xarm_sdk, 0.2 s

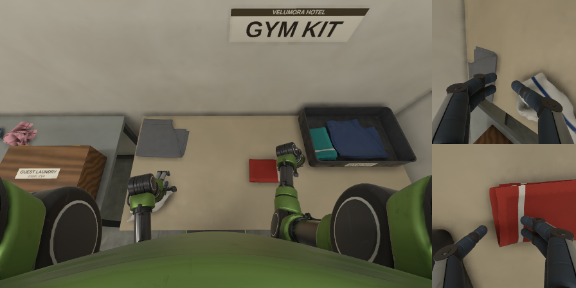R 417 -392 67, 0 -4 -100, 0 100 -4, 56, tips 0 -37 145, 12 36 146, -12 36 146. L 322 235 182, 61 -7 -79, -79 -1 -61, 25, tips 0 21 145, 12 -20 146, -12 -20 146. Base. Head 0 64. Camera 93 0 1028, 44 0 -90, 0 -100 0
right.set_servo_cartesian([417.0, -392.0, 67.1, -177.8, 0.3, -179.8])
right.set_gripper_position(380)
right.move_thumb(0.0, -37.3, 145.2)
right.move_index(11.5, 36.0, 146.5)
right.move_middle(-11.5, 36.3, 146.5)
left.set_servo_cartesian([321.9, 234.9, 181.7, -142.2, -3.4, -92.2])
left.set_gripper_position(166)
left.move_thumb(0.0, 21.3, 145.5)
left.move_index(11.5, -20.3, 146.4)
left.move_middle(-11.5, -20.3, 146.4)
base.move(0.0, 0.0, 0.0)
head.move(-0.1, 64.0)

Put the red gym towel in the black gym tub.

right.set_servo_cartesian([416.8, -371.0, 59.5, -179.3, 0.2, -179.8])
right.set_gripper_position(382)
right.move_thumb(0.0, -37.6, 145.3)
right.move_index(11.5, 35.8, 146.5)
right.move_middle(-11.5, 36.6, 146.5)
left.set_servo_cartesian([322.0, 234.9, 181.7, -142.1, -3.4, -92.2])
left.set_gripper_position(164)
left.move_index(11.5, -20.0, 146.3)
left.move_middle(-11.5, -20.9, 146.3)
base.move(0.0, -0.1, 0.0)
